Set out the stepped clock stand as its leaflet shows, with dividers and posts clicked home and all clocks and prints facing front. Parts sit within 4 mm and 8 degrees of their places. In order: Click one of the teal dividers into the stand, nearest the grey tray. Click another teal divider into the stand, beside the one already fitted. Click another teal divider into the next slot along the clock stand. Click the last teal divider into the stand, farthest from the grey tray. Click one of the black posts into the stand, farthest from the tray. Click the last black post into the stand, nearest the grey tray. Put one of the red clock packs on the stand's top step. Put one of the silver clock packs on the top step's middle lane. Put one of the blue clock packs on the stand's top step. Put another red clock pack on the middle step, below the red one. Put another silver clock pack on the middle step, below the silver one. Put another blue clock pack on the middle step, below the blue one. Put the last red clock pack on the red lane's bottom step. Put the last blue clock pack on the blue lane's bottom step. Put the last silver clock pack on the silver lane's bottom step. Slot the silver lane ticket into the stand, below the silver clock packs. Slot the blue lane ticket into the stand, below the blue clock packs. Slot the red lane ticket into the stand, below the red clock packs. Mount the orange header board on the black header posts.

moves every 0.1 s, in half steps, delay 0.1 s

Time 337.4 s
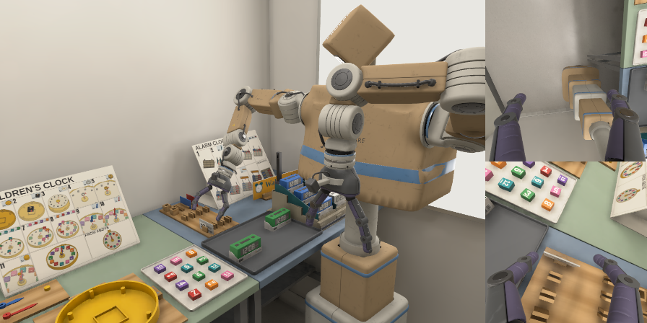C517 R461639552458580457412475540089t500447646i500552647e503547625 L546593420501600500438500579126t500575646i500426647e594515398

R500494498539452505500
R501496496537452505500
R501496496537448503500
R500496498534448501500
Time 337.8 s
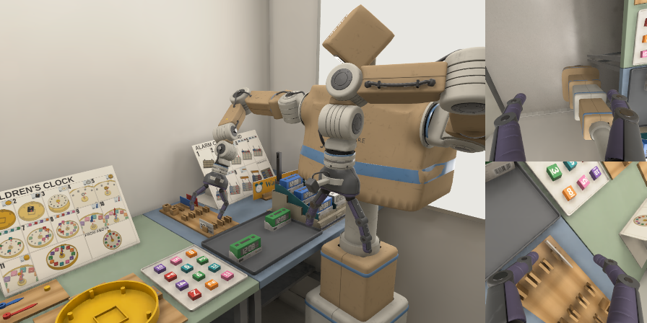C517 R461639552469590468407465491089t500447646i500552647e497548621 L546593420501600500438500579126t500575646i500426647e594515398

R500496498532446500500
R501496496530446498500
R501496496530444496500
R499496496530444496500
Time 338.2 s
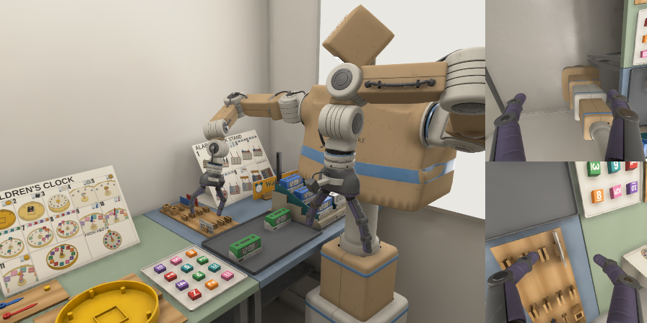C517 R460638552481596479420473447089t500447646i500552647e490550614 L546593420500600500438500579126t500575646i500426647e594515398

R502498498526444495500
R502498498521444491500
R501498496519442489500
R499496496518440487500
